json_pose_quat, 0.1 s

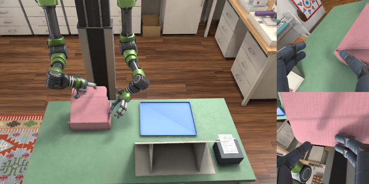R 426 35 1054, -47 34 -82, -18 -94 -29, 48, tips 0 -33 145, 12 32 146, -12 32 147. L 563 176 986, 74 -54 -39, -66 -51 -55, 70, tips 0 44 145, 12 -42 146, -12 -43 146. Base. Camera 1308 270 1971, -68 4 -74, 4 100 1
{"right": {"position": [0.426, 0.035, 1.054], "rotation": [0.167, -0.952, 0.048, 0.253], "gripper": 0.048, "thumb": [0.000, -0.033, 0.145], "index": [0.012, 0.032, 0.146], "middle": [-0.012, 0.032, 0.147]}, "left": {"position": [0.563, 0.176, 0.986], "rotation": [0.000, -0.672, 0.494, -0.552], "gripper": 0.070, "thumb": [0.000, 0.044, 0.145], "index": [0.012, -0.042, 0.146], "middle": [-0.012, -0.043, 0.146]}, "base": [0.000, 0.000, 0.000]}

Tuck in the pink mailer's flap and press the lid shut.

{"right": {"rotation": [0.169, -0.951, 0.048, 0.253], "gripper": 0.049, "index": [0.012, 0.033, 0.147], "middle": [-0.012, 0.033, 0.146]}, "left": {"position": [0.591, 0.149, 0.990], "rotation": [0.026, -0.496, 0.624, -0.603], "index": [0.012, -0.043, 0.146]}}
